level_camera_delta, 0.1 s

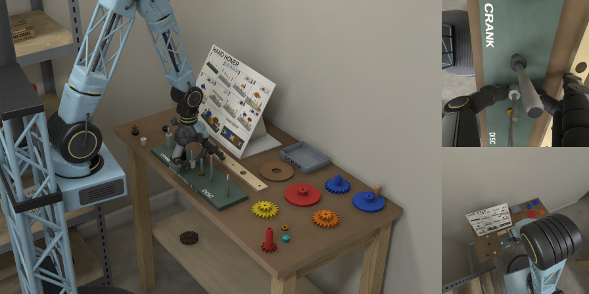R -104 1294 1962, 5 100 1, 80 -4 60, 18, tips 0 -24 157, 30 102 174, 0 18 160, -30 107 171. Base. Camera 1321, 0 53 85, 100 0 0

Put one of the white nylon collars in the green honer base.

R500498500500500500501t500499500i500501500m500501500r500500501 B500500500
